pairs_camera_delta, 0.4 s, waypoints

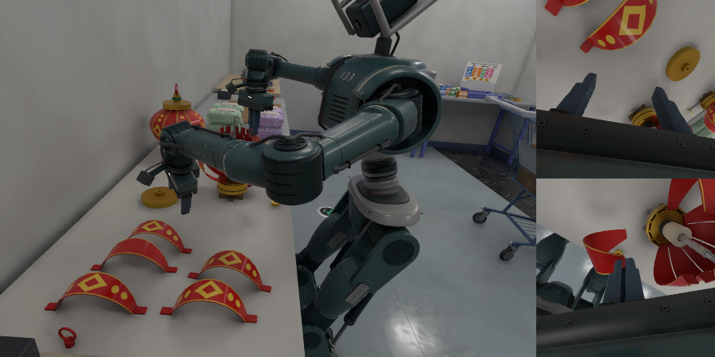R -47 -152 1002, -8 91 41, -71 -34 62, 2. L -229 48 813, -22 63 74, -50 -73 47, 76. Base. Camera 1319, 8 -91 -41

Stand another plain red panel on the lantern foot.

R: position x=+6 y=-16 z=+43 rotation rx=+1.1 ry=-11.5 rz=-5.4 grip=-2 | L: position x=-35 y=+12 z=+0 rotation rx=-20.4 ry=+12.5 rz=+16.8 | base forward=+0 left=+0 turn_left=+0.0
